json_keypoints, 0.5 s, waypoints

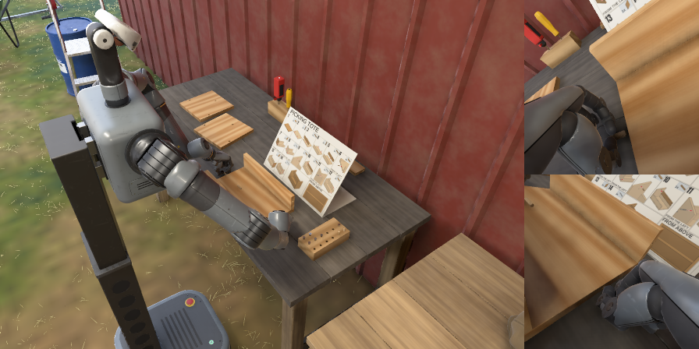R 495 -97 773, -13 22 -97, 87 49 -1, 0, tips 38 63 102, 25 42 64, 6 40 64, -13 37 60. L 473 312 787, 0 -2 -100, -96 -29 1, 0, tips 17 -37 108, 25 -54 109, 6 -45 65, -13 -42 58. Base. Camera -116 -1048 2048, 38 65 -66, 86 -51 -1
{"right": {"points": [510.9, -123.3, 889.5, 486.6, -102.1, 773.5, 504.0, -92.3, 773.3], "thumb": [37.6, 63.2, 102.4], "index": [24.8, 42.4, 64.4], "middle": [5.6, 40.1, 64.4], "ring": [-13.0, 37.3, 59.7]}, "left": {"points": [473.0, 314.5, 906.5, 463.3, 309.5, 786.6, 482.5, 315.3, 786.4], "thumb": [16.9, -36.5, 107.9], "index": [24.6, -54.2, 109.2], "middle": [5.6, -45.0, 65.0], "ring": [-13.5, -42.1, 57.5]}, "base": [0.0, 0.0, 0.000]}

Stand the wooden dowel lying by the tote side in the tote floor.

{"right": {"points": [511.1, -122.7, 889.2, 487.0, -101.5, 773.2, 504.4, -91.6, 773.1], "thumb": [36.9, 64.0, 101.7], "index": [25.0, 41.9, 64.7], "middle": [5.6, 40.1, 64.3], "ring": [-12.7, 36.7, 60.0]}, "left": {"points": [473.7, 309.1, 906.4, 464.0, 304.0, 786.5, 483.1, 309.8, 786.4], "thumb": [18.0, -40.7, 106.4], "index": [23.6, -49.5, 106.3], "middle": [5.6, -45.0, 64.9], "ring": [-13.3, -42.2, 57.4]}}
